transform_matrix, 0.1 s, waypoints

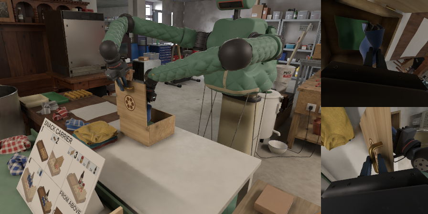R 785 -146 324, -38 -6 -92, -92 -12 38, 18. L 637 -191 174, 5 -37 -93, 12 -92 37, 10. Camera 1325 798 616, -60 -72 -35, -77 63 2
right matrix: 0.136 -0.917 -0.376 0.785 -0.991 -0.124 -0.056 -0.146 0.005 0.380 -0.925 0.324; gripper: 0.018
left matrix: 0.991 0.120 0.053 0.637 0.131 -0.919 -0.371 -0.191 0.004 0.375 -0.927 0.174; gripper: 0.010

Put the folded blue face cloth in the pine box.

right matrix: 0.136 -0.920 -0.367 0.785 -0.991 -0.123 -0.057 -0.147 0.008 0.372 -0.928 0.324
left matrix: 0.997 0.057 0.051 0.635 0.072 -0.930 -0.361 -0.180 0.027 0.364 -0.931 0.146; gripper: 0.006
